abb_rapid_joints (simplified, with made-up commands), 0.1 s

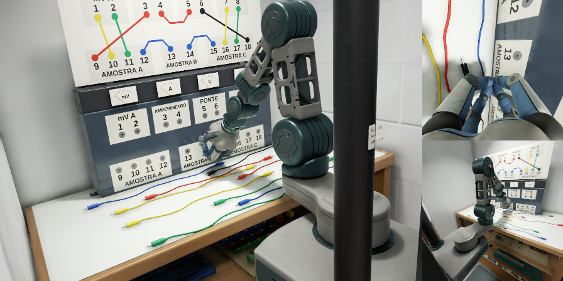R joints 13 -11 0 144 -5 -9 39, 638 -24 59, 71 6 -71, 56 -65 51, 1, tips 0 -10 158, 12 0 158, 0 10 158, -12 0 158. Torso joints 582. Base. Camera -341 549 441, 83 -49 -28, -53 -84 -10
MoveAbsJ [12.7,-10.5,0.0,144.2,-5.0,-9.0,38.6], v10, fine, tool0;
g_MoveTo 1.4;
Set_thumb [0.0,-10.2,157.7];
Set_index [11.6,0.0,157.9];
Set_middle [0.0,10.2,158.5];
Set_ring [-11.6,0.0,157.9];
Set_torso [581.6];
Set_base [0.0,0.0,0.0];

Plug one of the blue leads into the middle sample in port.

MoveAbsJ [12.6,-10.4,1.2,143.7,-5.0,-9.7,38.6], v50, fine, tool0;
g_MoveTo 0.0;
Set_thumb [0.0,-6.0,155.5];
Set_index [4.9,0.0,154.9];
Set_middle [0.0,2.9,155.1];
Set_ring [-4.9,0.0,154.9];
Set_base [0.2,0.0,0.0];
